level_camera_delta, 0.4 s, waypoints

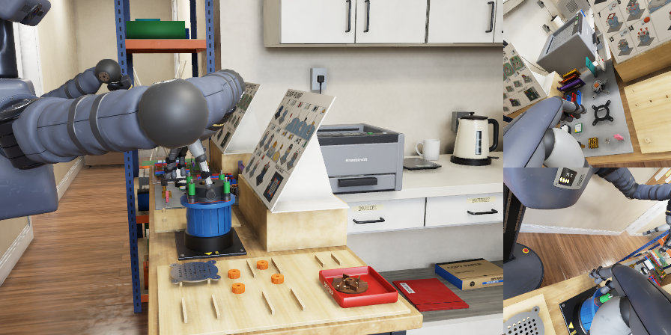R -137 236 1040, 0 100 2, -75 -1 66, 96, tips 15 -14 122, 22 112 122, 4 111 125, -12 98 120, -22 39 59. L -321 206 1516, 0 100 0, -85 0 -53, 96, tips 15 12 123, 21 -106 124, 4 -106 125, -13 -107 122, -28 -104 102. Base. Camera 446, 0 20 98, 100 1 0

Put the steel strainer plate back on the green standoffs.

R503604447498552501500t500500500i500500500m500500500r499512500l500500500 L500500500500500500500 B500500500
